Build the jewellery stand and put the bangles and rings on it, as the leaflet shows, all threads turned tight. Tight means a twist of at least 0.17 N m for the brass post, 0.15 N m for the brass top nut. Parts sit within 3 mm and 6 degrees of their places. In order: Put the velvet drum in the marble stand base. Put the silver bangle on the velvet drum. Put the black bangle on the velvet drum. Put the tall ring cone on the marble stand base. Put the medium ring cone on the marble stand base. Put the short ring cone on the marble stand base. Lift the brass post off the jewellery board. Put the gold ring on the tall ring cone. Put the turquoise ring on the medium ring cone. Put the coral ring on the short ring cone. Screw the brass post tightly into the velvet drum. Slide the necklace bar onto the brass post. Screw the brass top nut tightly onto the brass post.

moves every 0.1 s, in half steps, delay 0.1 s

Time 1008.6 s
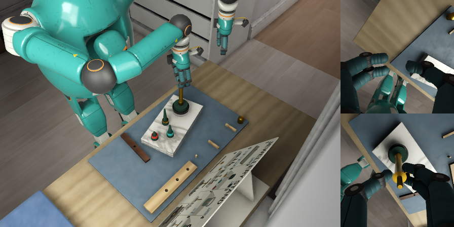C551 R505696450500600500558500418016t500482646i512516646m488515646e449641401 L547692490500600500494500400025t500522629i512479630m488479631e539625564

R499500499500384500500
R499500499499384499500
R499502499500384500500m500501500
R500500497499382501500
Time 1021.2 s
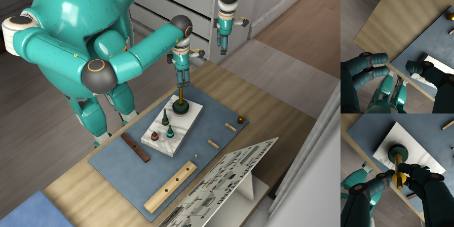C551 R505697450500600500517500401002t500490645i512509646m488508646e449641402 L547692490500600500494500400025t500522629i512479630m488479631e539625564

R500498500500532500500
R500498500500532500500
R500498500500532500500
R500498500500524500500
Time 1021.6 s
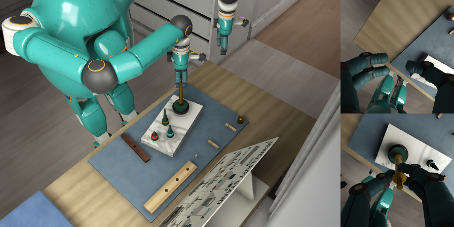C551 R505697450500600499493499400002t500490645i512509646m488509646e449642402 L547692490500600500494500400025t500522629i512479630m488479631e539625564

R499498501501516501500
R499498501501512501500
R500500500500496500500
hold
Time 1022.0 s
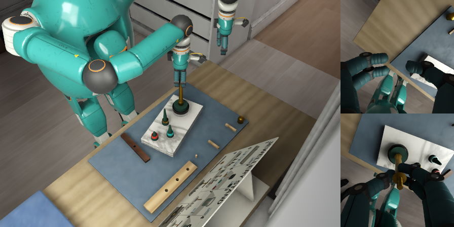C551 R505697450500600499486499401002t500490645i512509646m488509646e449642402 L547692490500600500494500400025t500522629i512479630m488479631e539625564

hold
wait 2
R500500500500500500500t500517491i500486494m500488494
R500500500500498500500t500502500i500499500m500499500
R500498500t500499500i500501500m500501500
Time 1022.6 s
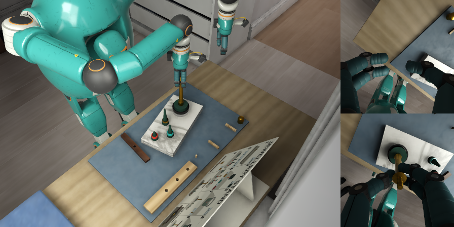C551 R505697450500600499490499401003t500489645i512509646m488509646e450642402 L547692490500600500494500400025t500522629i512479630m488479631e539625564

R500494500t500497500i500503500m500502500
R499478499t500497499i500503499m500503499
R494456497500498500500t500493500i500508500m500507500
R478446488500478500500t500486500i500514500m500514500
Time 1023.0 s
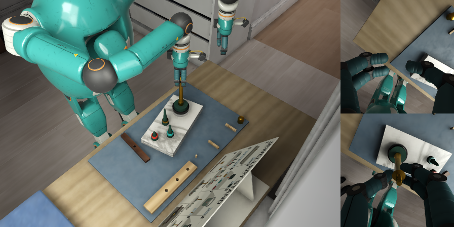C551 R505693450500600499491499400015t500483645i512516647m488514646e449640402 L547692490500600500494500400025t500522629i512479630m488479631e539625564

R461450476500456500500t500487500i500512499m500514500
R446488463500438500500t500494500i500507500m500508500
R436526456500424500500i500501500m500502500
R435546455501418501500
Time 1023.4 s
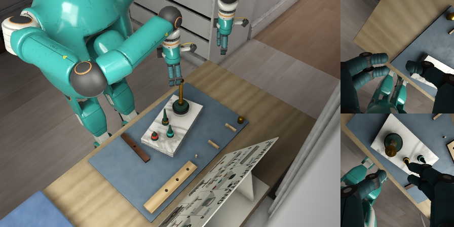C551 R494689443501600499535499406036t500473645i512526647m488525646e441639392 L547692490500600500494500400025t500522629i512479630m488479631e539625564

R437550458499416501500e443526449
R437552458499416501500
R437552458499416501500
R434554457499416501500
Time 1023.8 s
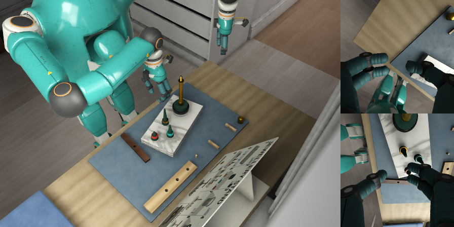C551 R480700434501600500583499445034t500474645i512525647m488525646e427646381 L547692490500600500494500400025t500522629i512479630m488479631e539625564

R436552456499416501500
R437552458501416501500
R439552459500416500500
R439556459499416501500
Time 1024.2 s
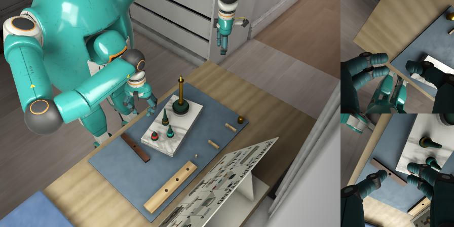C551 R465712425501600500600499505034t500474645i512525647m488525646e411651373 L547692490500600500494500400025t500522629i512479630m488479631e539625564

R443556460499418501500e435508479
R454558469499424501500e447508485
R467556477500436500500
R481546485500460500500
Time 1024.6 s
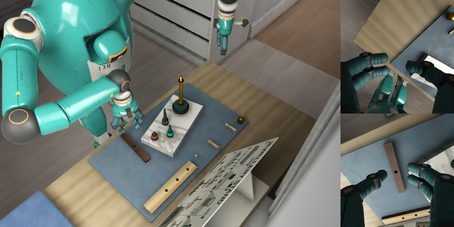C551 R456723419500600500585500553034t500474645i512525647m488525646e401653370 L547691490500600500494500400025t500522629i512479630m488479631e539625564

R492534494499484501500
R499518499
hold
hold
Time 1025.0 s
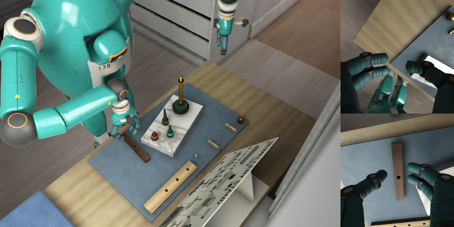C551 R454729417500600500577500564034t500474645i512525647m488525646e398656370 L547692490500600500494500400025t500522629i512479630m488479631e539625564

hold
R503516500
R504532499500498500500
R503542500
R503542500
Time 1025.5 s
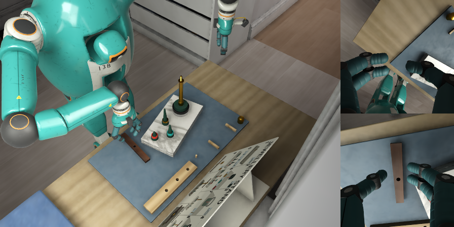C551 R454734417500600500577500564034t500474645i512525647m488525646e399660371 L547692490500600500494500400025t500522629i512479630m488479631e539625564

R500536500
R500526500
R500514500
R500504500
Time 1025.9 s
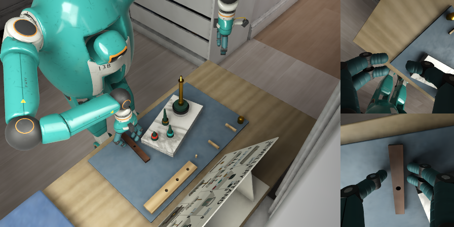C551 R454741417500600500577500564034t500474645i512524646m488525646e399663372 L547691490500600500494500400025t500522629i512479630m488479631e539625564

hold
Rt500501500
Rt500504500i500496500m500496500
Rt500510500i500495500
R500502500500498500500t500505500m500496500
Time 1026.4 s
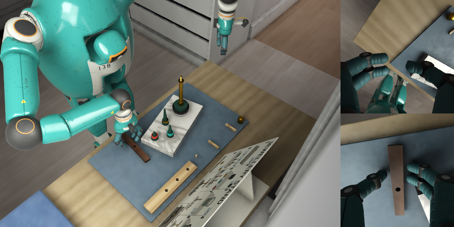C551 R454740417500600500577500564031t500475646i512524647m488522646e399663372 L547692490500600500494500400025t500522629i512479630m488479631e539625564

Rt500506500i500495500m500496500
Rt500506499i500495500m500496500
Ri500495500m500496500
R501498501t500508498i500496499m500496499
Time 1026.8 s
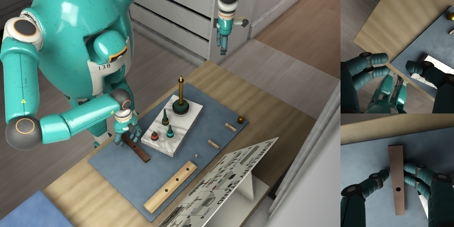C551 R454740417499600500576501565023t500478646i512517647m488518646e399663372 L547692490500600500494500400025t500522629i512479630m488479631e539625564

R501478501t500521492i500487495m500487495
R503450500t500524489i500482493m500482493
R500418500t500521490i500483493m500483493
R499396501500498500500t500520491
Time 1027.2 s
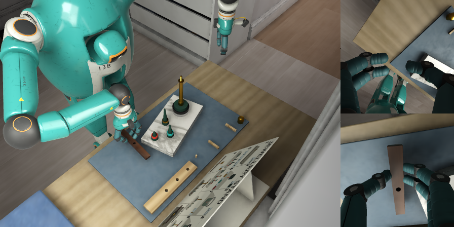C551 R455733417500600500576500565016t500483645i512516646m488516646e399660371 L547691490500600500494500400025t500522629i512479630m488479631e539625564

R500384500500486500500e499424490
R500382500500470500500t500519492m500484494e500420494
R504386504500448500500
R512396510500428500500
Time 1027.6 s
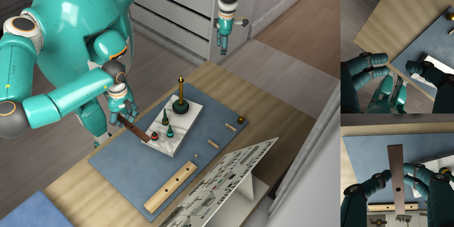C551 R455708417501600500565500576016t500483645i512516646m488516646e398645369 L547691490500600500494500400025t500522629i512479630m488479631e539625564

R531408521499420501500i500484494
R549420534499418501500t500518492
R567440547500416503500
R578458553499416501500
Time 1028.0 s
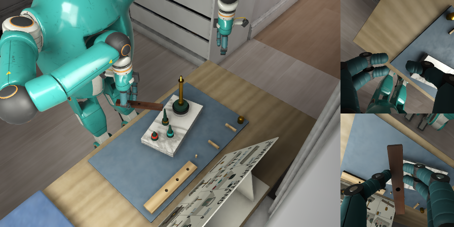C551 R465687424500600500502500600016t500483645i512516646m488516646e411633373 L547691490500600500494500400025t500522629i512479630m488479631e539625564

R584468556500418500500
R582470557500418500500e588486552
R581470556499418499500e582484557
R581474556499420499500e576488560
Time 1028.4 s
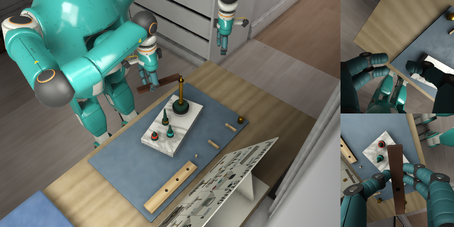C551 R481681435499600500449500586016t500483645i512516646m488516646e427631381 L547692490500600500494500400025t500522629i512479630m488479631e539625564

R575490550501426499500e565498557
R564506544501436499500
R539520526499460499500
R515530510499482499500
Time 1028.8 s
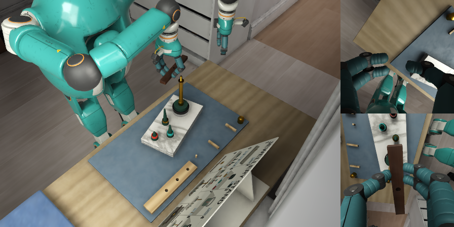C551 R496680445499600500414499550016t500483645i512516646m488516646e442630394 L547691490500600500494500400025t500522629i512479630m488479631e539625564

R504522502
hold
hold
hold
hold
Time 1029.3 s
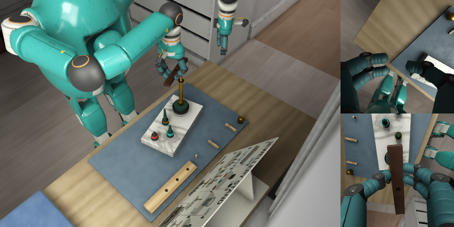C551 R497684446500600500411500547016t500483645i512516646m488516646e444632395 L547691490500600500494500400025t500522629i512479630m488479631e539625564

R510502490503500500500
R520504483507500502500
R520504483507500502500
R516504488507500502500
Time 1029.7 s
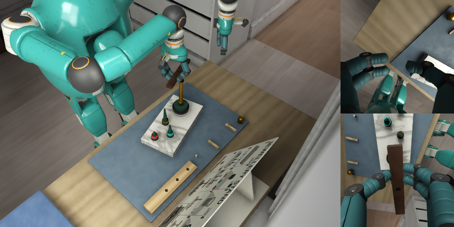C551 R500684443499600503412498547016t500483645i512516646m488516646e443633395 L547692490500600500494500400025t500522629i512479630m488479631e539625564

hold
R503500497
hold
hold
hold
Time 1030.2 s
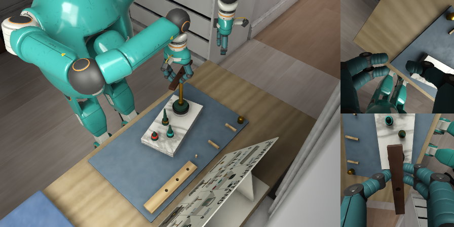C551 R502684442499600505412496546016t500483645i512516646m488516646e443635395 L547692490500600500494500400025t500522629i512479630m488479631e539625564

R500504500
R500510500
R500512500
R500512500
R499512501
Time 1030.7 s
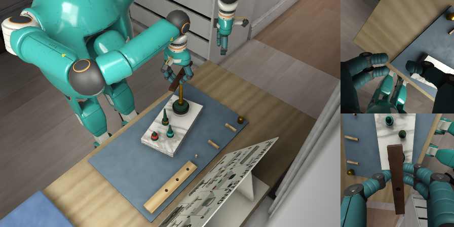C551 R502686442499600505412496547016t500483645i512516646m488516646e443636395 L547692490500600500494500400025t500522629i512479630m488479631e539625564

R499512501
R500510500
R501510499
R500512500
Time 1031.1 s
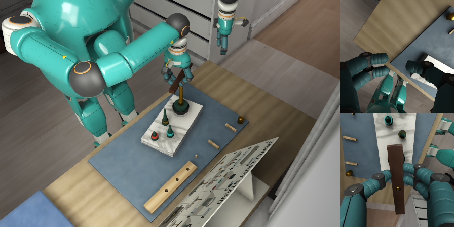C551 R502689442498600505412496546016t500483645i512516646m488516646e443637395 L547692490500600500494500400025t500522629i512479630m488479631e539625564

R500512500
R500510500t500517493i500485494m500485494
R500508500
R500506500
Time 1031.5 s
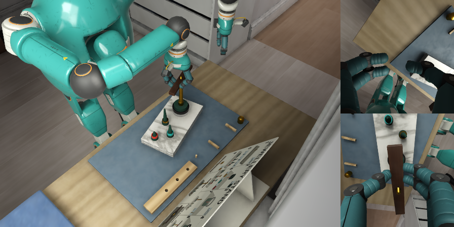C551 R502691442499600505412496547016t500483645i512516646m488516646e443639395 L547691490500600500494500400025t500522629i512479630m488479631e539625564

hold
R500500500
hold
hold
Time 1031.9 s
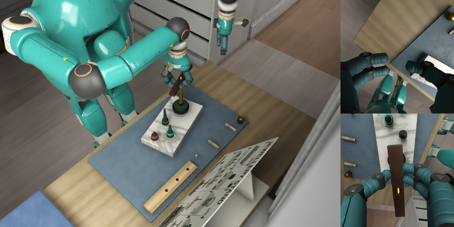C551 R502691442499600505412496546016t500483645i512516646m488516646e443639395 L547692490500600500494500400025t500522629i512479630m488479631e539625564

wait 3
Lt500502502i500499502m500498502
Lt500512511i500489510m500488510
Lt500528517i500470517m500470517
Lt500541515i500456514m500455514
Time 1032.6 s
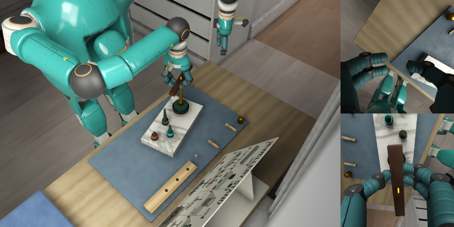C551 R502691442499600505412496546016t500483645i512516646m488516646e443639395 L547692490500600500494500400038t500528636i512473637m488473637e539625564

Lt500540506i500460506m500460506
hold
Lt500514498i500489498m500489498
hold
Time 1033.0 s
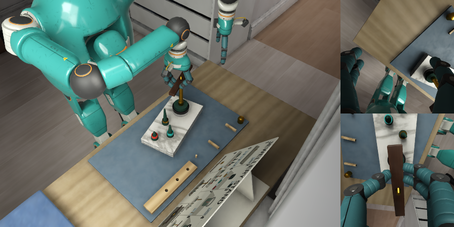C551 R502691442499600505412496546016t500483645i512516646m488516646e443639395 L547692490500600500494500400122t500570647i512430647m488430648e539625564

hold
Rt500510496i500491497m500492497 L503486492t500490500i500508500m500507500
Rt500501500i500499500m500499500 L508476479500498500500t500488500i500512500m500512500
R500498500499498501500t500499500i500501500m500501500 L518494455500492500500t500489499i500512500
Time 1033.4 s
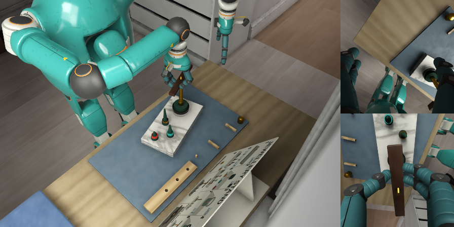C551 R502691442499600505412496547017t500482645i512516646m488516646e443639395 L547689489500600500494500400121t500570646i512431647m488430647e539625563

R500494500t500498500i500503500m500503500 L526524434500484500500t500492499i500511500m500510499
R497478497500500500500t500497500i500504500m500504500 L532548420500480500500t500493500i500511500m500510500
R490460490t500495500i500506500m500506500 L534560414500478500500t500494500i500511500m500511500
R467456465t500495500 L533564413500478500500t500494500i500511500m500511500
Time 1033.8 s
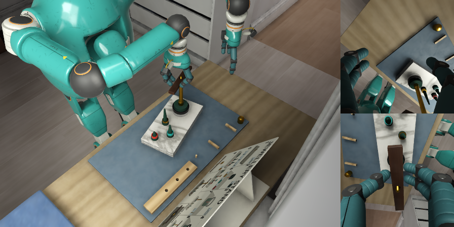C551 R501688442498600505411496546024t500479645i512519646m488520646e443638395 L553696474500600500507500400096t500559646i512446647m488444647e544630550

R442466439i500504500 L533566413499478499500t500493500i500511500m500511500
R425482419497500500500 L535568412499478499500t500493500i500512500m500511500
R417496410e407496431 L533566413499478499500t500492500i500512500m500511500
R414502410 L530566421499480499500t500492500i500512500m500511500
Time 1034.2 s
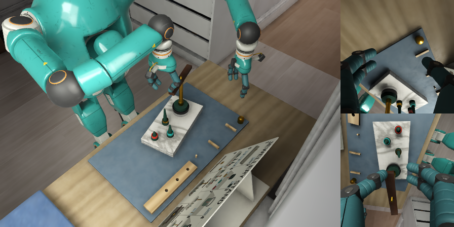C551 R485682425499600503411498546032t500475645i512524647m488524646e426634380 L562712452499600500525500403072t500550646i512461647m488459647e546643524

R414502410499500501500 L526564431499482499500t500491500i500512500m500512500
R413504409497500500500 L521560450500484497500t500491500i500511500m500512500
R414502408 L515554466500486497500t500491500i500506500m500507500
R413502409499500501500e380492473 L509544483t500488500i500505500m500506500
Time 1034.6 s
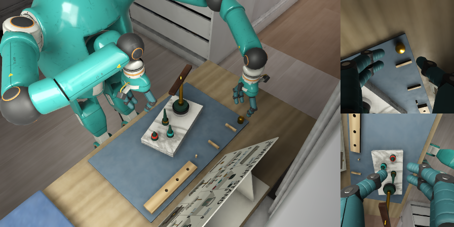C551 R466682405500600502411499546033t500475645i512524647m488524646e401635370 L566725440500600500537500407049t500539646i512473647m488471647e542651509

R414504410497502500500e382488483 L503532494500498500500t500488500m500504500
R417506413e387490495 L501516499t500497499i500504499m500504499
R423510416499500501500e397492502 Lt500488497i500511497m500512497
R437520431497500500500 Lt500497499i500501499m500502499
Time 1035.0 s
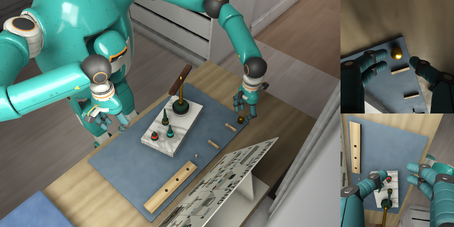C551 R449683388500600501412499547033t500475645i512524647m488524646e381634368 L566730440500600501538501408037t500530645i512477646m488475647e541654507

R453536451 Lt500487497i500507498m500508498
R477536473499500501500 Lt500501501i500494501m500495501
R492532488
R499518499 Li500494502
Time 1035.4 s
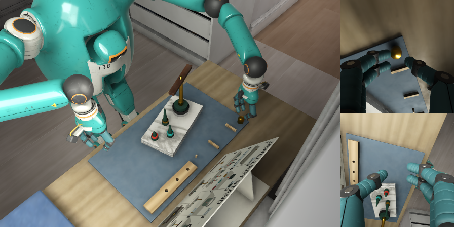C551 R441690379499600500412499547033t500475645i512524647m488524646e368634369 L566729440500600500538500407025t500522644i512480645m488480645e541654507

R499506501 Lt500502501
R500500500
hold
L500504500
L497516500
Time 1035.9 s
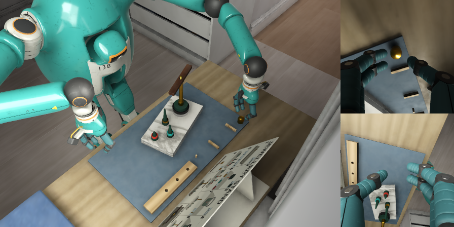C551 R441692379499600500412499547033t500475645i512524647m488524646e367635369 L567729440500600500538500407033t500526645i512475647m488476646e541654507

L494528500
L494536500
L497540500
L500534500
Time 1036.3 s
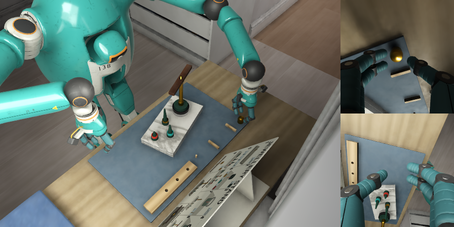C551 R441692379499600500412499547033t500475645i512524647m488524646e368635369 L566736440500600500538500407033t500526645i512475647m488476646e540658506

L500522500
L501512501
hold
L500500500
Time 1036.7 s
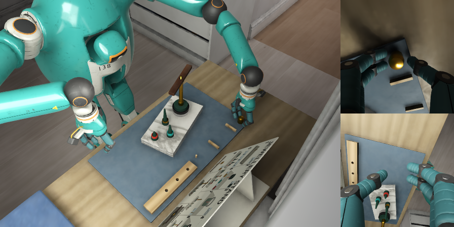C551 R441692379499600500412499547033t500475645i512524647m488524646e368635369 L566740440500600500538500408033t500526645i512475647m488476646e539660506

hold
Lt500496500i500505500m500503500
Lt500490500i500506500m500510500
Lt500495500i500506500
Lt500495500i500506500m500504500
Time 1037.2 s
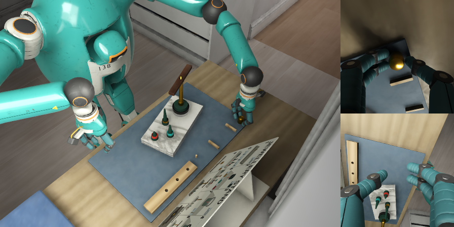C551 R441692379499600500412499547033t500475645i512524647m488524646e368635369 L566740440500600500538500407021t500519646i512480647m488482646e539659506

Lt500499500i500501500
Lt500489496i500507497m500506497
Lt500485494i500510496m500511496
Lt500487495m500510497
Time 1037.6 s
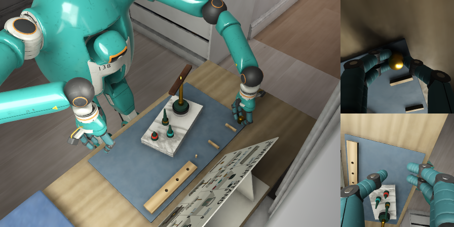C551 R441692379499600500412499547033t500475645i512524647m488524646e368635369 L566740440500600500538500407016t500517645i512483646m488484646e539659506

L499494499t500486494i500511496m500511496
L497478500500498500500t500483493i500513495m500513495
L491458503500492500500t500482492i500514495m500514495
L476438504500474500500t500481491i500515494m500515494e515456524
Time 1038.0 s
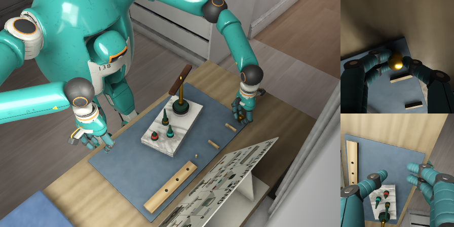C551 R441692379499600500412499547033t500475645i512524647m488524646e368635369 L565735440500600500540500409015t500516645i512483646m488484646e540657507

L457426505500452500500t500480491i500516494m500516494
L439416509500436500500t500479490i500518493m500518493
L426416510500430500500t500477488i500520492m500520492
L419416511500428500500m500519492
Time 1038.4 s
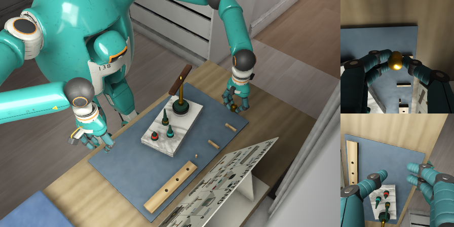C551 R441692379499600500412499547033t500475645i512524647m488524646e368635369 L552718442501600500575499434014t500516645i512484646m488485646e544646514

L416418511499426501500i500519492
L416418511500426503500t500478489
L416416511501426501500
L416416511501426501500
